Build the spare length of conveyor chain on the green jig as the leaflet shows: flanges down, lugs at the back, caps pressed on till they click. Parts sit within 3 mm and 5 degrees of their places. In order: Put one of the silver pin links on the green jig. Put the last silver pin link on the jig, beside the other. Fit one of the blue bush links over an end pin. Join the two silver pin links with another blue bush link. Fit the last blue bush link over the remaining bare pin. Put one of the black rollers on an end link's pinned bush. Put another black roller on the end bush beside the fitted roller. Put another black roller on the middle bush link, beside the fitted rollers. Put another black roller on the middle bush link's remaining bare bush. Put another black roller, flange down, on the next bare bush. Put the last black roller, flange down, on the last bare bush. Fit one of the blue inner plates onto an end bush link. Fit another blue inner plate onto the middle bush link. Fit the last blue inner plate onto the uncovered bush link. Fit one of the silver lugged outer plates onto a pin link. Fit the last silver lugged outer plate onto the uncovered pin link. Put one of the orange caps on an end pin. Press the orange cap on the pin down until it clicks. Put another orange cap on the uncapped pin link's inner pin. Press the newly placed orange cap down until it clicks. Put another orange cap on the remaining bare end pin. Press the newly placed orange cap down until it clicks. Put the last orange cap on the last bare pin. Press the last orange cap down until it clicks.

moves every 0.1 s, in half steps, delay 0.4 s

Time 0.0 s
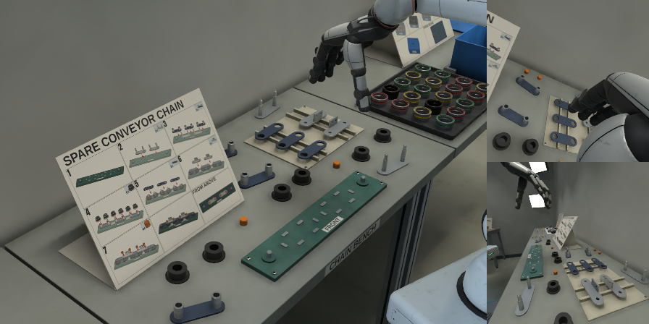C533 R557666579501600499446501584136t521485675i530648677m506649678r482650673l460647646e644597472

hold
Ri499500500m500498500
Ri497500500m500473498r500485502l500497502
Ri494500500m501437479r501441491l502469509
Ri493500499m502424446r502417458l509424494
Rm503448440r503432425l510415454
Rm502480459r502471437l506449436
R500500500m501496485l501487453
Rm500499491l500502483
Rr501500497l501500495
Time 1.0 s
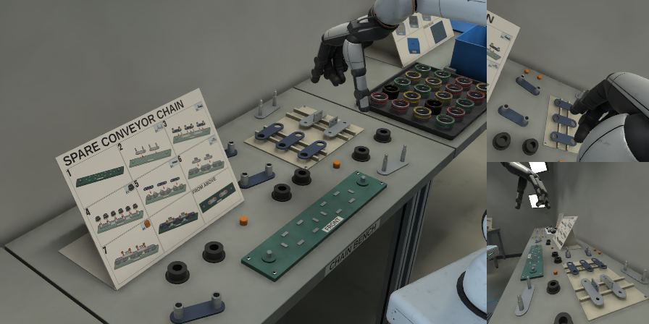C533 R557666579501600499446501584103t521484675i523645677m507571638r484571644l467585648e644597472

R503502499l501500497
R503514499l501500497e500516500
R502530501e500534500
R502546501l500501498e500544500
R502552501e500542500
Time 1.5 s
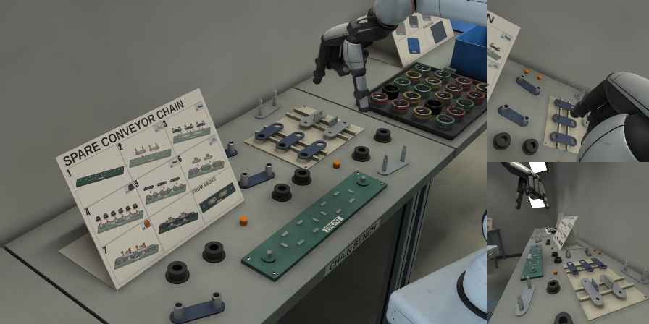C533 R557666579501600499446501584097t521484675i522643678m509562606r486557595l470554588e643597472

R501550498e500540500
R501540498e501540498
R501538498e501540498
R502536501e500540500
R502538501e500540500
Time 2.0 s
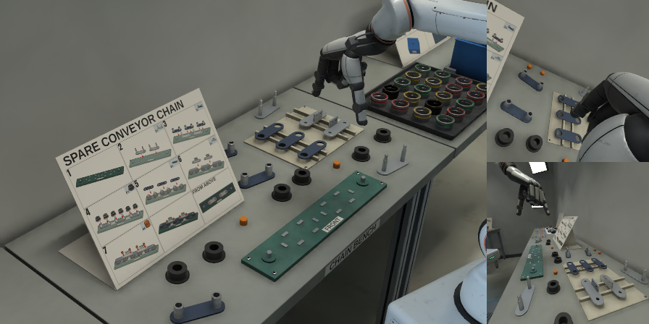C533 R557678579501600499446501584097t521484675i522643678m509562606r486557594l470555585e643608473

R502538501e500540500
R501532498e500542500
R501516498e501530498
hold
hold
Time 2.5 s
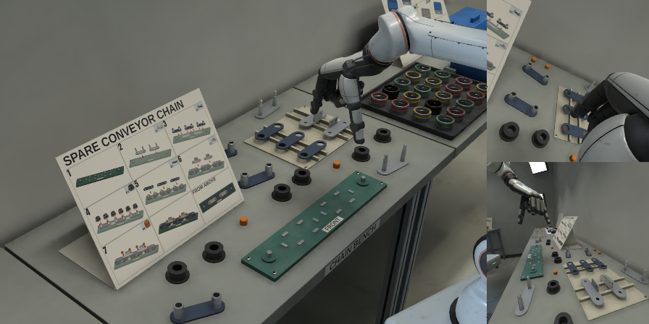C533 R557688579501600499446501584097t521484675i522643678m509562606r486557594l470555585e643619472

hold
hold
hold
B501497500
B505489500
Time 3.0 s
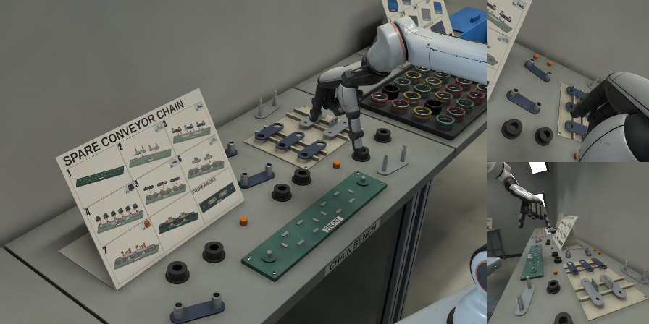C533 R557691579501600499446501584097t521484675i522643678m509562606r486557594l470555585e644622472

B509478500
R504500505 B513467500
B517457500
B520450500
B522445501
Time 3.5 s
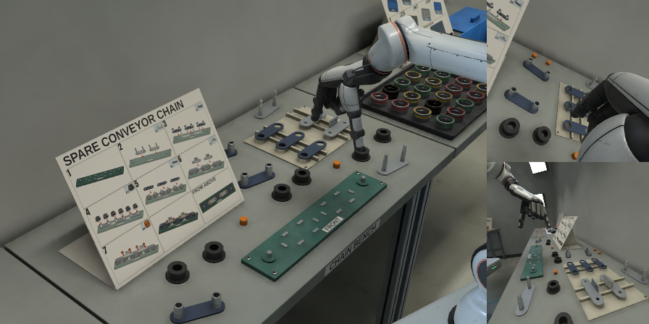C533 R560691582501600500446501584097t521484675i522643678m509562606r486557594l470555585e647622476

B523443501
B524441500
B523442500
B521446500
B520450500
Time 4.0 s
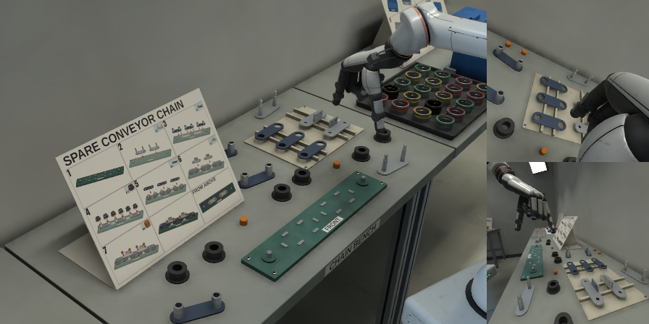C533 R577691607501600499446501584097t521484675i522643678m509562606r486557594l470555585e664622501

B517458500
B513468501
B509478501
B505489500
hold
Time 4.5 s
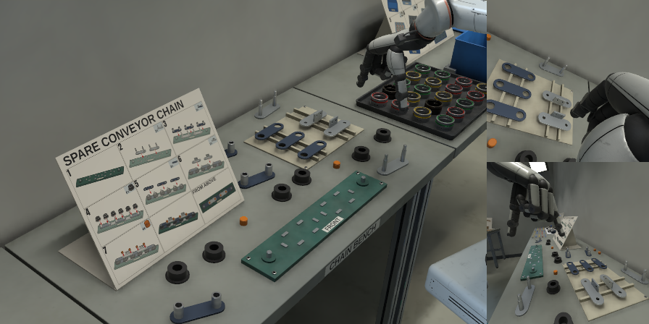C533 R595691633500600499446501584097t521484675i522643678m509562606r486557594l470555585e682622526

hold
hold
hold
R499498502i500501500
R488498511498506503500t500506501i500496500
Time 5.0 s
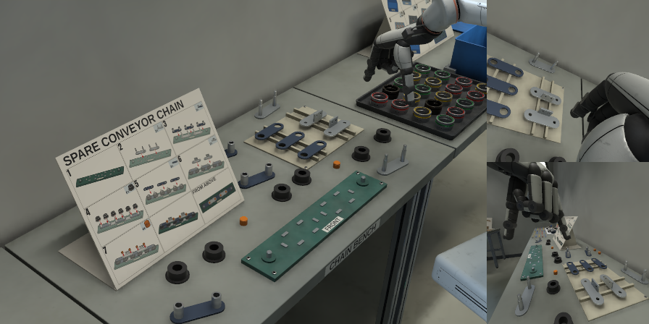C533 R599691637501600499446501584097t521484675i522643678m509562606r486557594l470555585e685622531

R473498525497514505500t500511501i500490500
R459506540494522508500t500514501i500488500
R445514550495528511500t500504501i499500500
R439522555497530512500t500510501i500493501m500500498r499501498l501500498
R436526556497530515500t500502500i500497500m500500499r499500500l501500500
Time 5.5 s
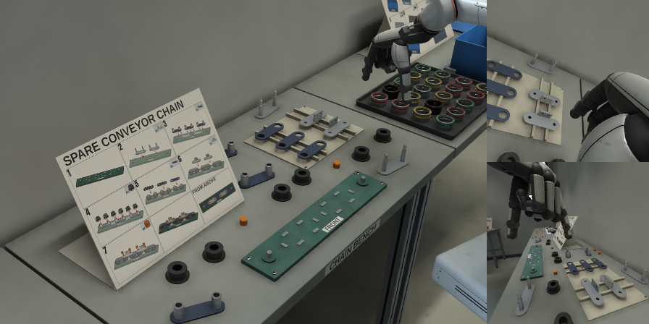C533 R596691640499600498450501587088t522491676i522637678m509562606r486557594l470555585e683622534

R436528556499530516500i500498499
R435528557499532516500t500501499i500501499m500500501r500500501
R436528556502532516500t500509501i500491501m500500499r500501498l500501498
R437530554502532516500t499500500i499500500m500500501r500501500l500501500
R437530554502532516500t500499500i500502500
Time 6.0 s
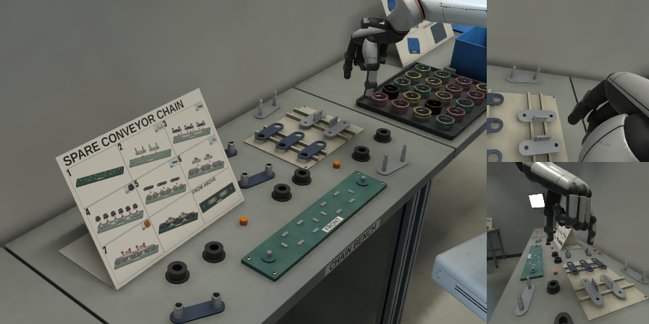C533 R578697655487599495476502597074t522500677i522630678m509562605r486557594l470555585e669621550

R436530556503532517500i500505499m500500501r500500501l500499501
R435530553504532515500
R437530551506532516500
R438532552506532516500l501500500
R437532551506532516500
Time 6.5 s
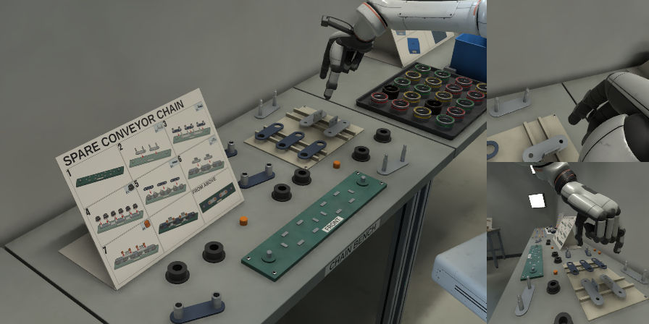C533 R559706670473596500506502600072t521503677i521629678m509562606r486558594l469556585e653626565

R437534551507532514500
R439534548507532514500
R441534545508530513500
R448532542509528511500
R459528533508522510500
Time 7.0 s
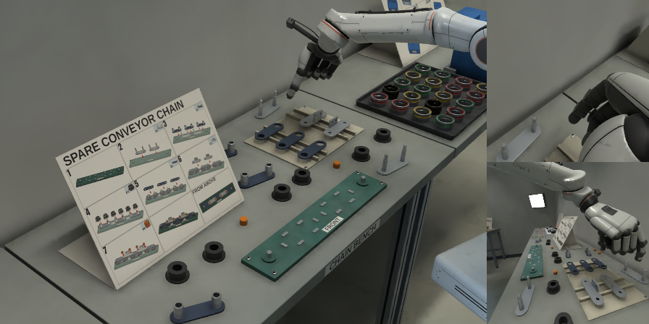C533 R541715686463592513536501593072t522503677i521630678m509562606r486557594l470555585e635637578

R473522523506516509500
R488510511
R499502502
hold
hold
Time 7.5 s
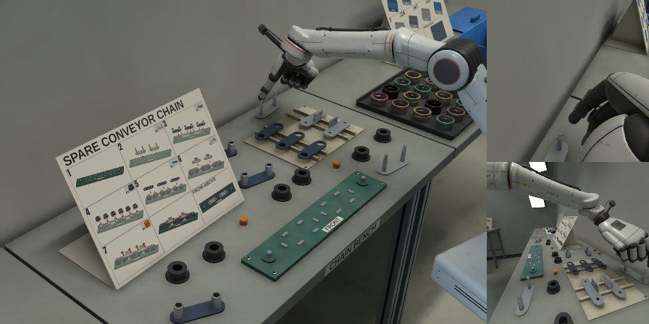C533 R528724697459587527556501583072t522503677i521630678m509562606r486557594l470555585e621653586

hold
hold
R503496499
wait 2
R504496498
hold
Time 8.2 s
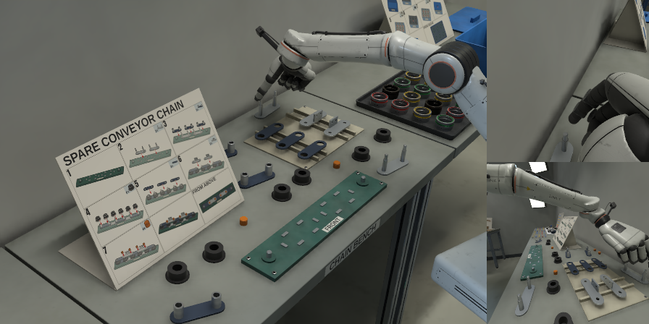C533 R527724697459587528557500582072t522503677i521630678m509562606r486557594l470555585e620653586

hold
R507504507500502500500
R508512513
R504520512
R501526506
R498534503
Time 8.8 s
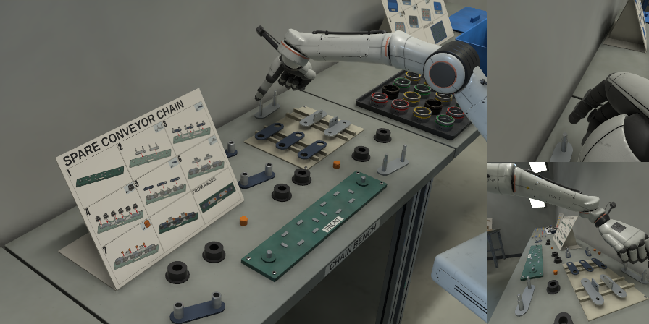C533 R527724697459587528557500582072t522503677i521630678m509562606r486557594l470555585e620653587

R498540503
R498540503
R499534502
R500526500
R503516499
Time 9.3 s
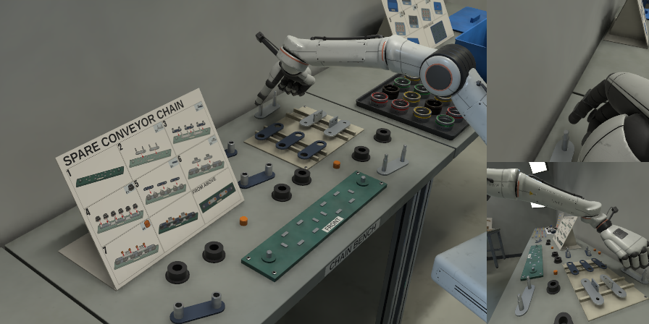C533 R527732699459587528557500582072t522503677i521630678m509562606r486557594l470555585e618657589

R503506499
hold
hold
Rt500504499i500493500
Rt500509499i500488500
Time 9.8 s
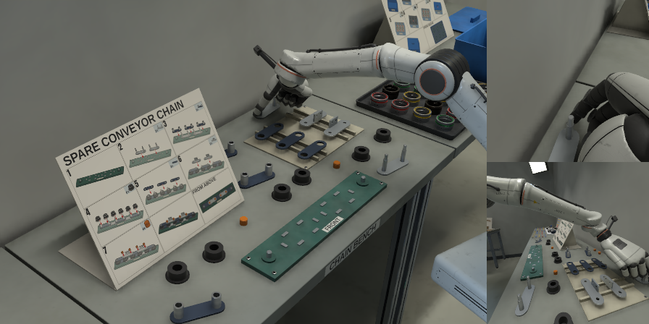C533 R527740700459587529558500582072t522503677i521630678m509562606r486557594l470555585e617659590

Rt500511500i500488500
Rt499501500i500494500
Rt500504500m500500499l500500499
Rt500511500i501490500m500500496r500500497l500501497
Rt501519499i502483499m500499495r500500496l501500496
Rt501520500i502481499m500500495r500500496l501501496
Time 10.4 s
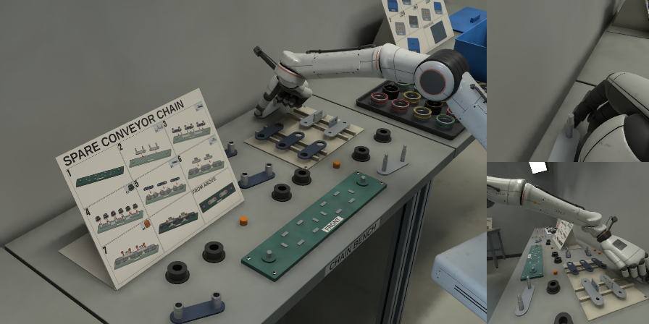C533 R527740700459587529557500582060t521509676i521619678m509562606r486557594l470555585e617659590

Rt501521499i501479498m500500495r500500496l501501496
Rm501500496r500500496l501501496
Rm501500496r500501496l501501497
Rm500500496r500501496l500501497
Rm500500496r500501496l500501497
R503486499m500500496r500501496l500501497
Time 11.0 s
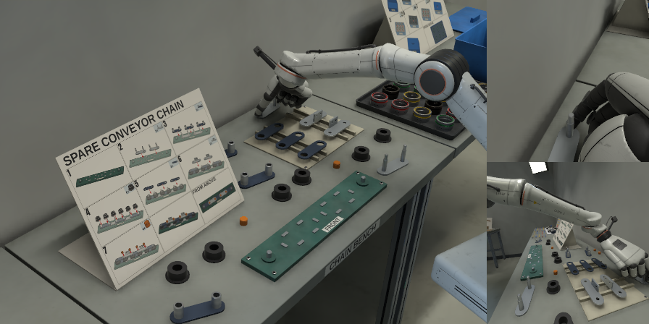C533 R527740700459587529557500582057t522512677i521618678m509562598r486557588l470557579e617659590

R502464497
R504448476m500501497r499502498l500501498
R508448445500502500500
R510458417m500502498r499502498
R510472403500502500500
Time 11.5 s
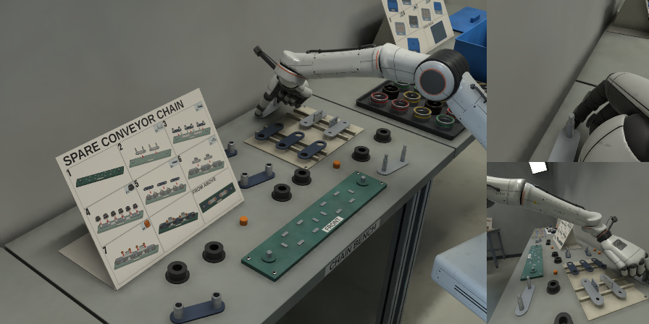C533 R527739700459587529557500582057t521512677i521618678m509562592r486559582l469558574e617658589

R511484397
R511488394498502499500
R511490394
R512492392498502499500
R511496394
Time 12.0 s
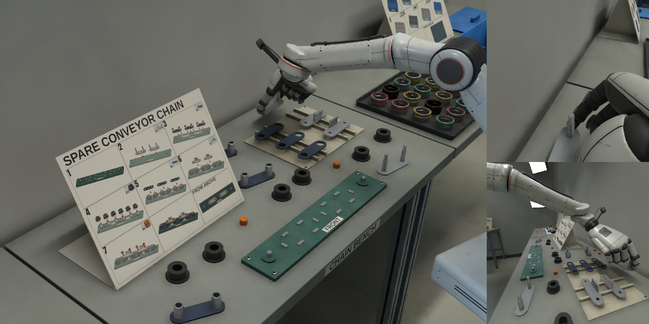C533 R528728681459586530558500581058t521512677i521618678m509564589r485561579l469559572e624644576

R511496394497502498500
R512498392
R511498394498502499500
R510500391
R511498394
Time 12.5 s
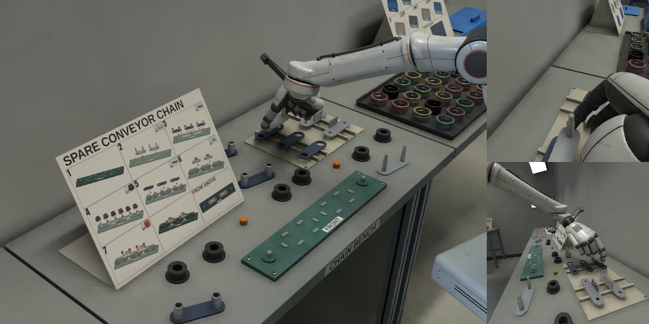C533 R531726649460586531560500580058t521512677i521618678m509564589r485561579l469559572e630635563

R511500394
R511500394496502499500
R509502393
R511502394
R511502394498502499500
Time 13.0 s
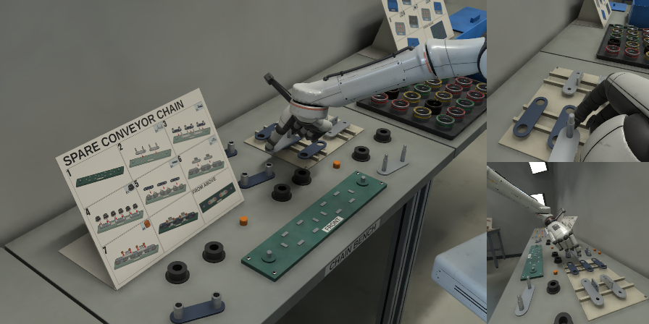C533 R533726623460586531561499579058t521512677i521618678m509564589r485561579l469559572e635630552

R511502394
R509504393
R509504393
R510506396498502499500
R509506393
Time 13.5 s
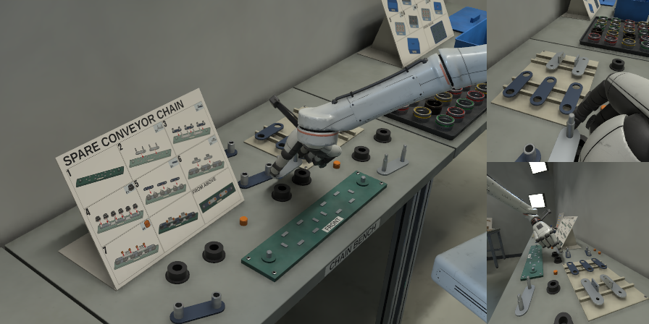C533 R535727594461586532563500578058t521512677i521618678m509564589r485561579l469559572e638629544

R509508397
R510508403497500501500
R509510419
R507512440
R505510465
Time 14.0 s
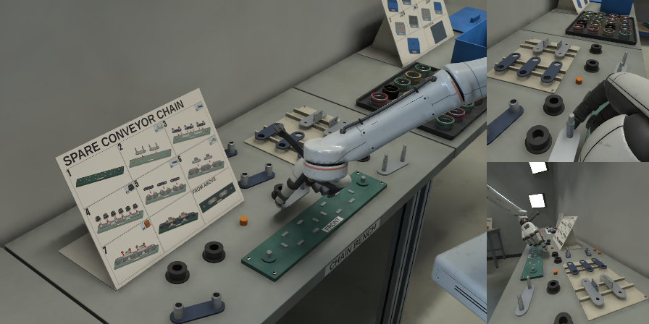C533 R537728565461586533563499577058t521512677i521618678m509564589r485561579l469559572e636630535

R503504485498500499500
hold
R500498500497500501500
hold
hold
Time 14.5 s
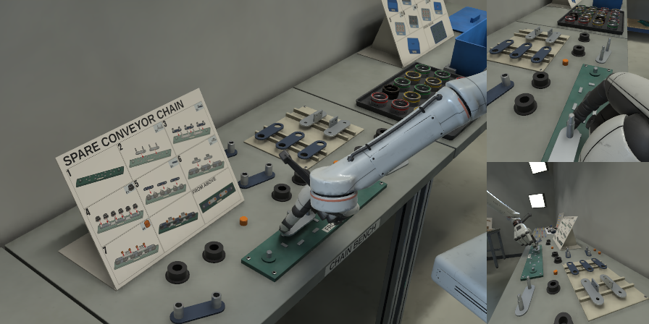C533 R539731548461586532564500577058t521512677i521618678m509564589r485561579l469559572e634632530

hold
hold
R502498501
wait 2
R512496501500498500500
R520496499502496501500
R516496498
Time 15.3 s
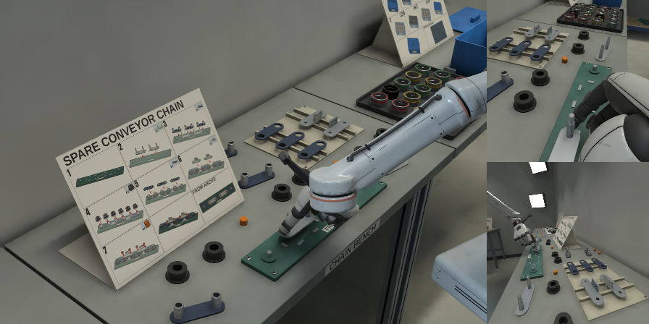C533 R539731548461587532564501577058t521512677i521618678m509564589r485561579l469559572e634632530

hold
hold
R497508501488500489500
R492516502476500482500
R492514504482500488500
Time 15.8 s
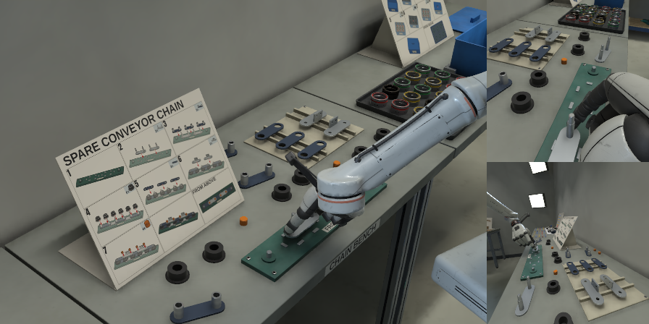C533 R541731547460586531562500578058t521512677i521618678m509564589r485561579l469559572e637631531

R499508502493500496500
R503504502
R502500504
R502498508
R502498508
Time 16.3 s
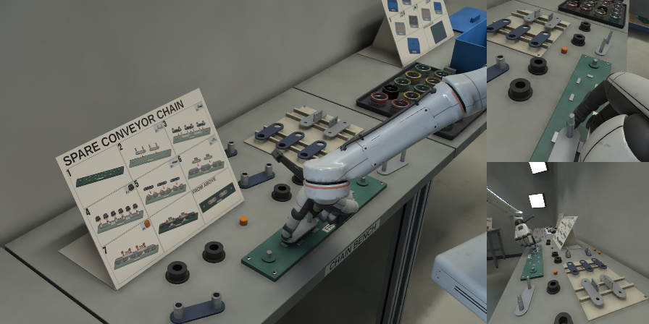C533 R540735547469593521563503578058t521512677i521618678m509564589r485561579l469559572e633632532

R502500504503500502500
R504502501507500504500
R504504498509500508500
R505504496511500509500
R506504494512500508500
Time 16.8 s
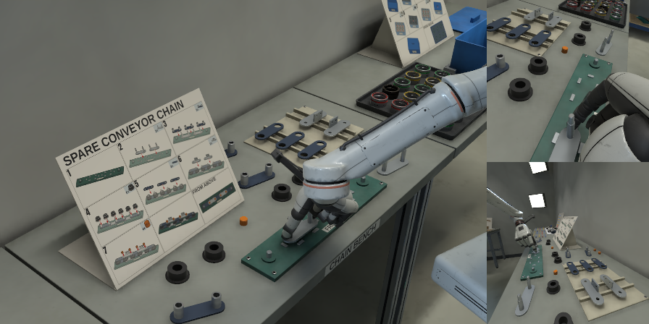C533 R540735548468592522563503578058t521511677i520617678m509564589r485561579l469559572e634632532

R506504494512500508500
hold
hold
hold
R502500501t500511500i501490500
